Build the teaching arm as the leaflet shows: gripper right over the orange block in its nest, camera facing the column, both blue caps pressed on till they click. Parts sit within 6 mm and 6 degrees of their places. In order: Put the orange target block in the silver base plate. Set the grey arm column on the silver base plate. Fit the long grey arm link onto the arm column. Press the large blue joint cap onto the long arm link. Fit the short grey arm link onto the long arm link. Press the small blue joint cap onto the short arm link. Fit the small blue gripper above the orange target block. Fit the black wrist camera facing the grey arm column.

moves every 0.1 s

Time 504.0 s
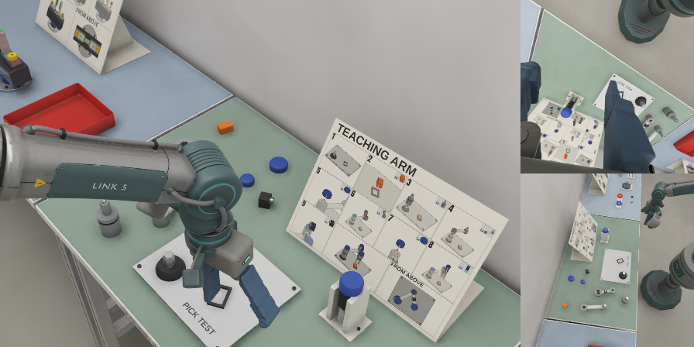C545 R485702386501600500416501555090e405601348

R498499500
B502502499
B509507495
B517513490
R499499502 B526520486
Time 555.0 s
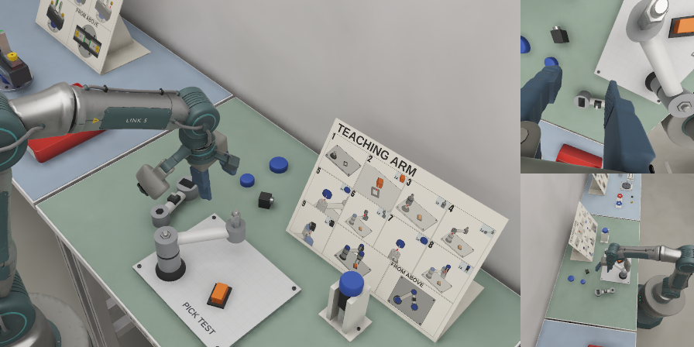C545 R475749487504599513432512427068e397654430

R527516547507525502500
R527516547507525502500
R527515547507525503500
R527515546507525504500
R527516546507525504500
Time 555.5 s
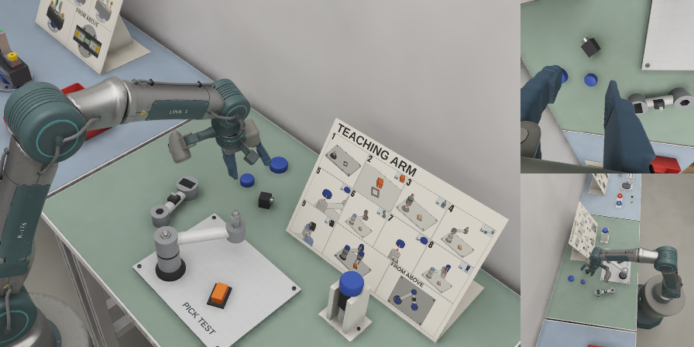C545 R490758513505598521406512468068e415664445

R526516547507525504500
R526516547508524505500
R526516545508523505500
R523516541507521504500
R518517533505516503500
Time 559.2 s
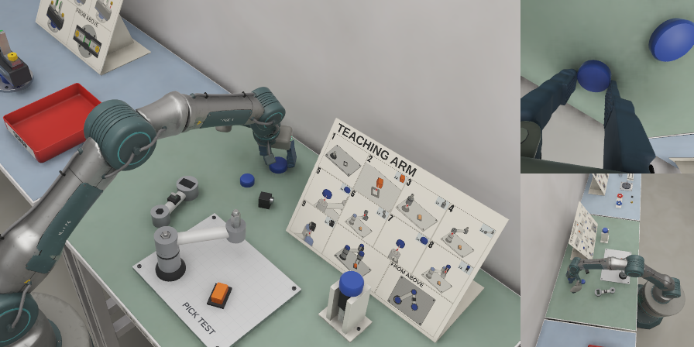C545 R510780547508594534403500523048e436689467

R491475487499504500500
R483473476499507500500
R477473466499510500500
R473477461498511501500
R472480459498512502500
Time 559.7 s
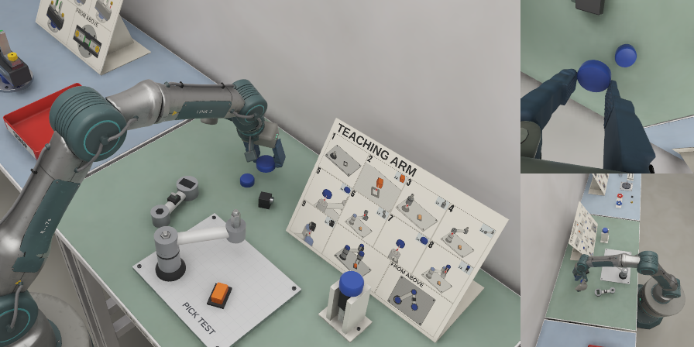C545 R501767534513594532407501536048e424673456

R472481458498512501500
R472482458498512501500
R471482458498512501500
R472482458498512501500
R472482457499513501500
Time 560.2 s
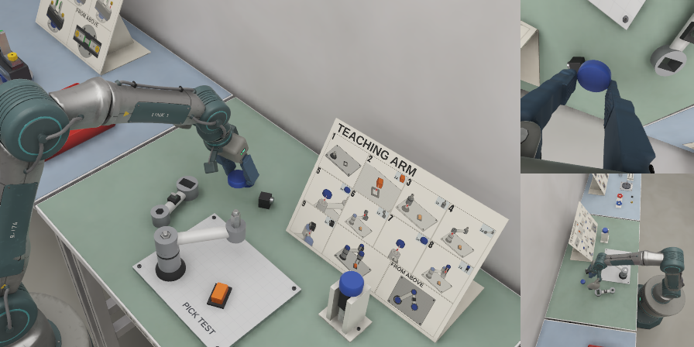C545 R485758511519595526418500557048e405658440

R472482457499513501500
R471482458499512500500
R471482458499512500500
R472482458499512500500
R473482458499512500500
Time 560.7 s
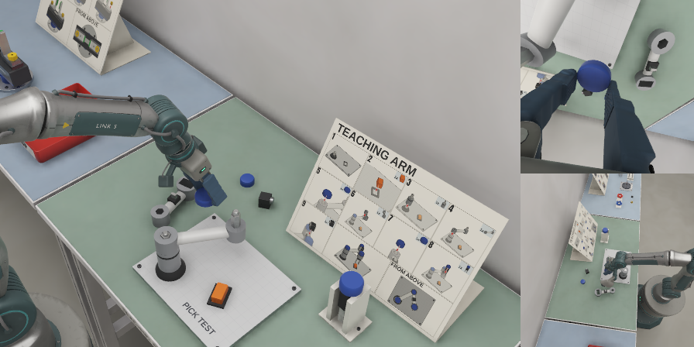C545 R470748488525594522433500575048e383651422

R472483458499513500500
R473484459499512500500
R475487462500511500500
R480493469500509500500
R484499476499507500500
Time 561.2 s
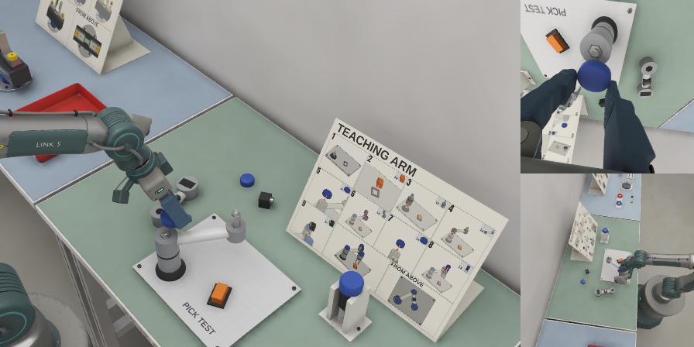C545 R456742468529594517450500587048e362651408

R491504486499504500500
R496506494500502500500
R499504498
hold
hold
R499499500
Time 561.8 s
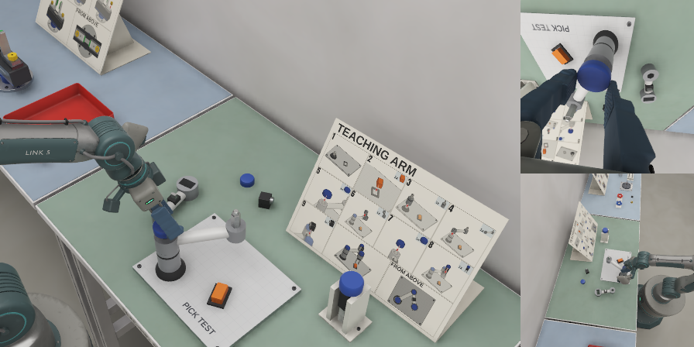C545 R454744464530594515454500589048e359652406

hold
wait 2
R499500499
R499502499
R499504499
R499505499501500500500
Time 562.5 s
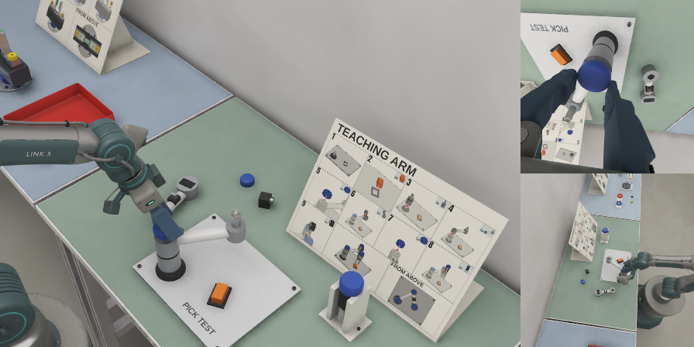C545 R454746464530594516454500589048e360652406

R499505499
R499504500
R499504500
R499505499
R499505499
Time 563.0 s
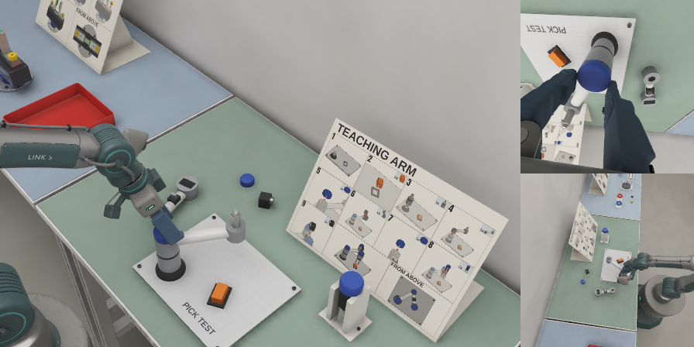C545 R454748464530594516454500589048e360652407

R499507500
R499509500
R500510500
R501499500
hold
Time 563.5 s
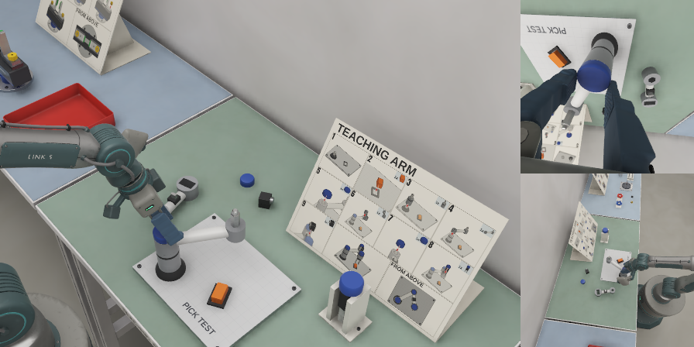C545 R454748464530594516454500589048e361652407

R500499500
hold
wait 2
R499500500500499500513
hold
R499499500501500500500
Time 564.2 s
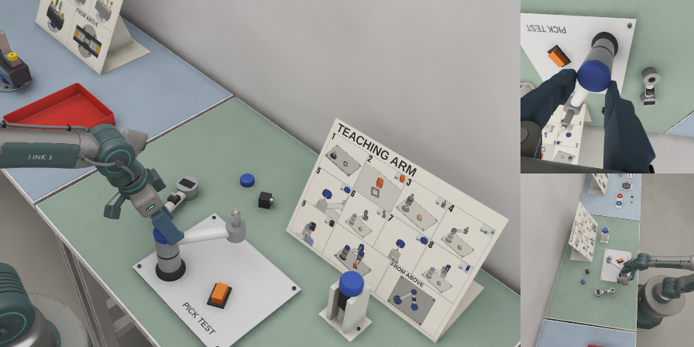C545 R454748464530594516454500589056e361652407

hold
hold
hold
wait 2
R499494501
R497488503500499500500
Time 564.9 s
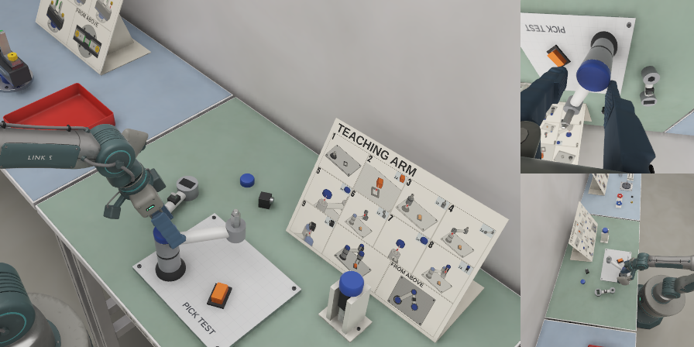C545 R454748465530594516454499589061e360652406

R492482509499493501500
R487480516499486501500
R482487525499479501500
R477497532499473501500
R475503535499471502500
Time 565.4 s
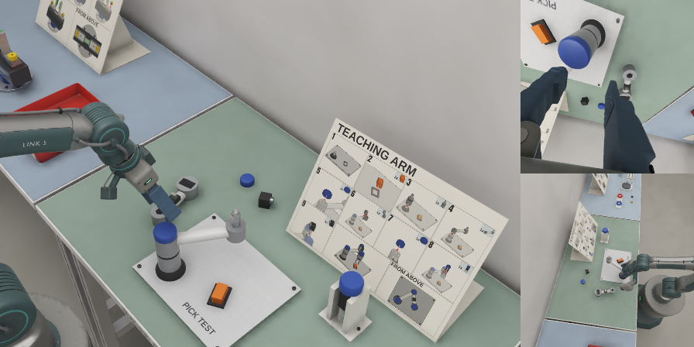C545 R446741476523595522429501571061e361652405

R475507535500471501500
R478519533501474501500
R482533529502478501500
R489541522502486500500
R495541514502493500500
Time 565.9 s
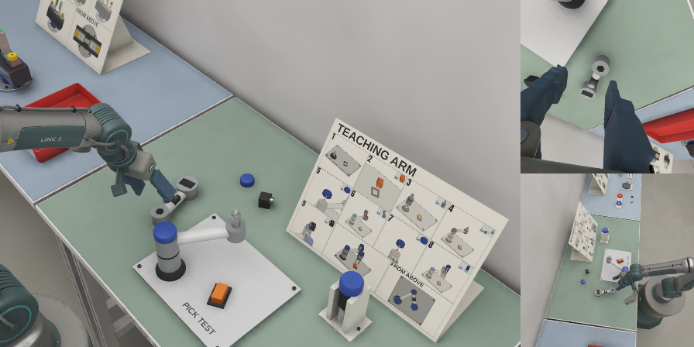C545 R436754493512595529406501535061e371651412

R498536508501497500500
R499529504
R499519502
R500511500501500500500
R500505499
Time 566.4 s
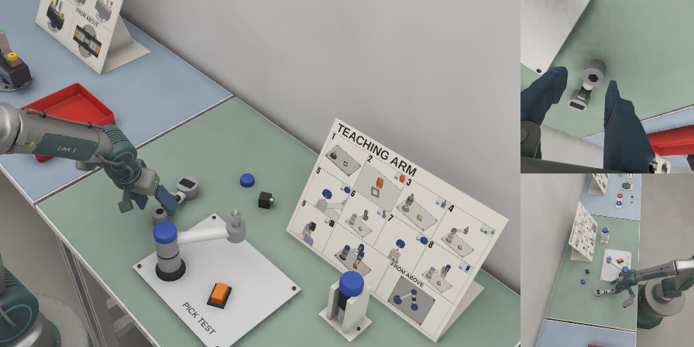C545 R436768496511595531405500532061e378651419

hold
hold
hold
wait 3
R500506501
R502514503
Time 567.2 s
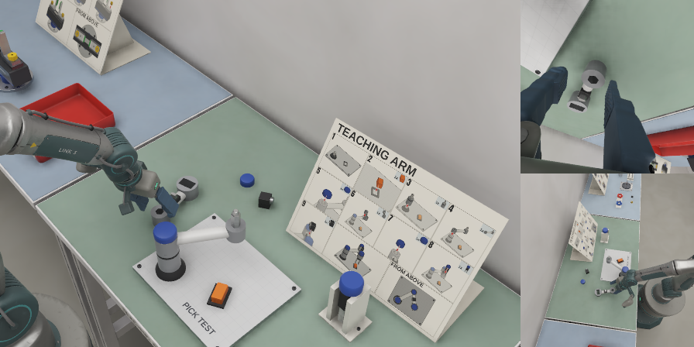C545 R436770496511595531405500532061e379651421

R503521505500499500500
R503524505
R503518503
R503510501500500500500
R502503500
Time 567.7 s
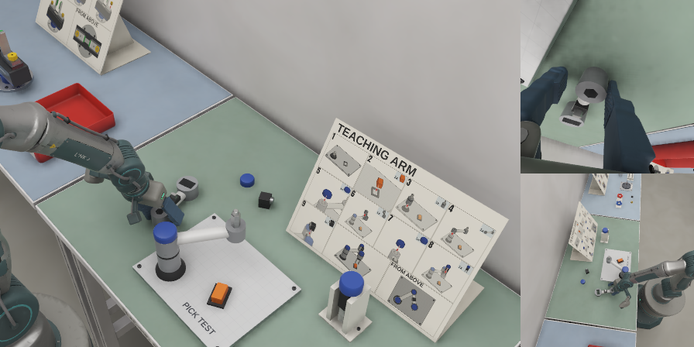C545 R438780498510595531405500531061e386652429

hold
hold
R499499499500500500460
R499499499500500500460
R499499499500500500460
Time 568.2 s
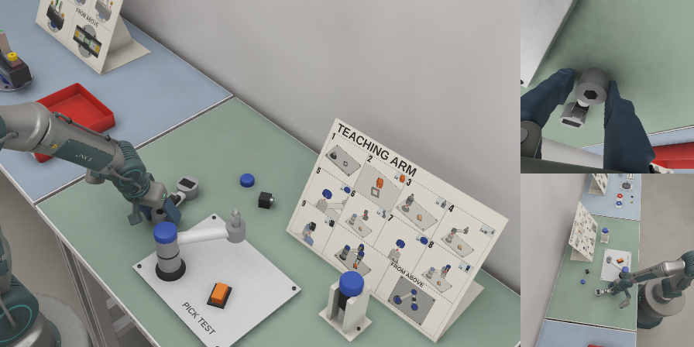C545 R438781498510595530405500531044e387652429

R500499499500500500460
R500499499500500500490
R500499500500500500490
R499499500500500500490
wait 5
R500491499
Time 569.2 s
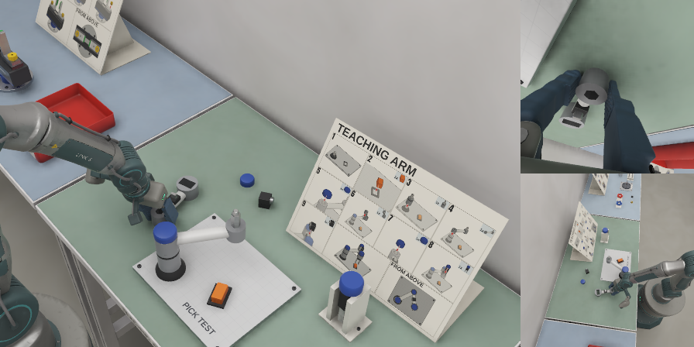C545 R438781498510595531405500531043e387652429

R500481499
R500468499
R499457500
R499449500
R500447499
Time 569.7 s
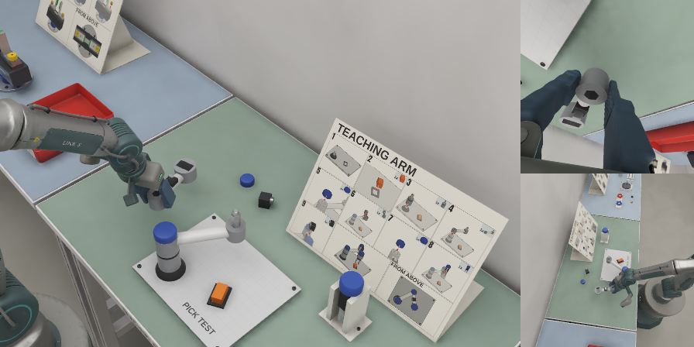C545 R438762498510595531405500531043e378651419

R501446497500502500500
R502447495499505501500
R504451487498511504500
R506458478497518507500
R508474471496525508500
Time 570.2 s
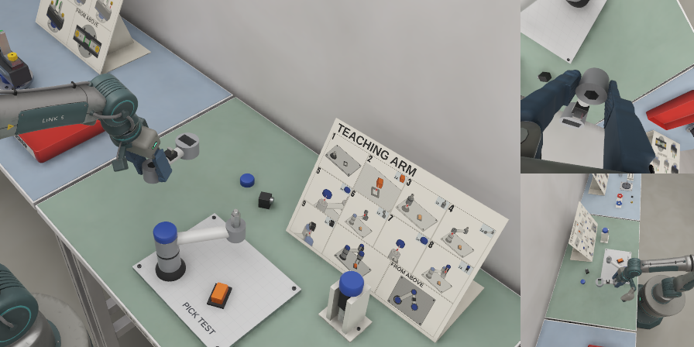C545 R440736492509596527412496547043e369651410

R510490468495529508500
R511498466495530507500
R510499465495530507500
R509499465495531506500
R510499466494531505500
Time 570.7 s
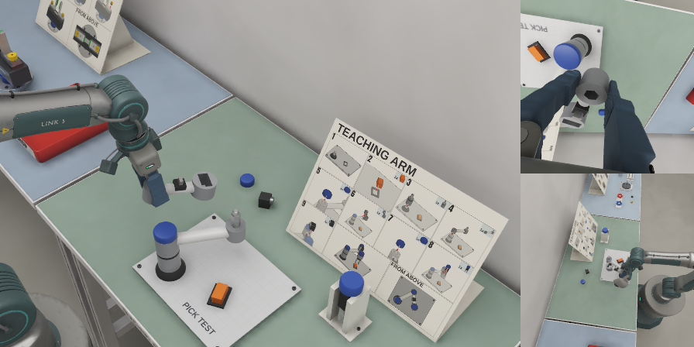C545 R445733474506599514452490587043e366651410

R511498466494531505500
R512499468494531504500
R513499472493531503500
R515499477493530502500
R519499483493530501500
